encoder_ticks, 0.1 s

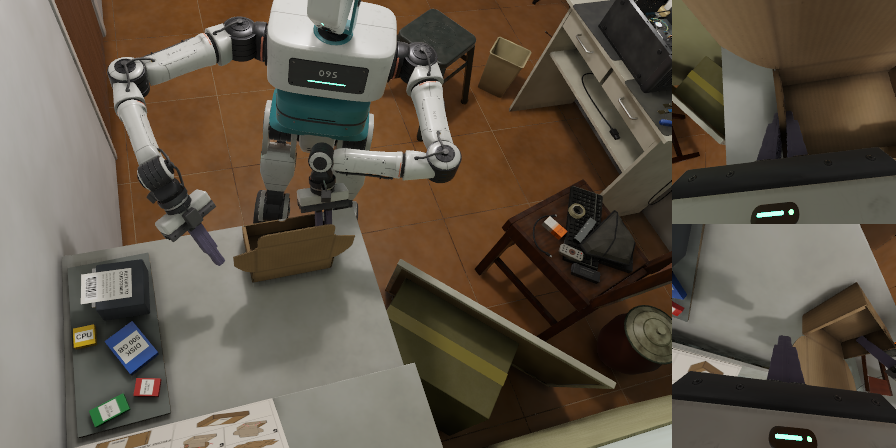R joints 92 54 -89 83 -70 57 -29, 614 -215 972, 37 53 -76, -80 59 2, 0. L joints 85 16 -96 108 -123 94 -69, 476 46 862, 45 15 -88, 32 -95 0, 9. Torso joints 325. Base. Camera 1146 -33 2144, -49 7 -87, -7 99 12
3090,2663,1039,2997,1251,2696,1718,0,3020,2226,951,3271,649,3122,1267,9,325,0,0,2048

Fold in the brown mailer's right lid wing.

3051,2573,1094,2796,1346,2757,1482,0,3019,2228,952,3269,652,3120,1264,0,325,0,0,2048
